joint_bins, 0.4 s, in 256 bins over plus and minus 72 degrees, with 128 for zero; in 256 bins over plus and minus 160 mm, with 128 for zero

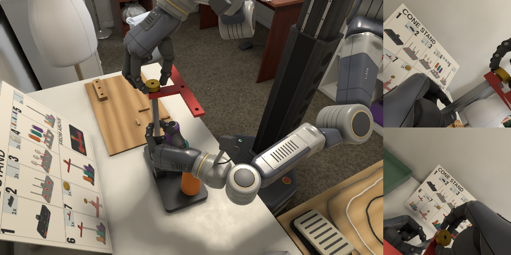R joints -38 83 15 45 -37 -93 25, 641 66 353, 0 0 -100, 99 -13 0, 27, tips 16 25 124, 24 66 125, 6 66 126, -10 43 56, -22 42 52. L joints 27 55 -55 39 137 -63 -9, 643 70 231, -25 -97 0, -97 25 1, 1, tips 16 -36 125, 16 -58 125, 7 -45 63, -10 -43 56, -22 -42 51. Torso joints 607. Base. Camera 843 442 663, -44 -53 -72, -79 61 3

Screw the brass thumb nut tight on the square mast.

141 130 141 126 175 128 43 67 128 131 128 128 127 128 128 127 127 128 125 136 128 126 134 128 128 128 128 128 128 128 0 127 127 127 128 128 128 128 128 128 128 128 128 128 128 128 128 128 128 128
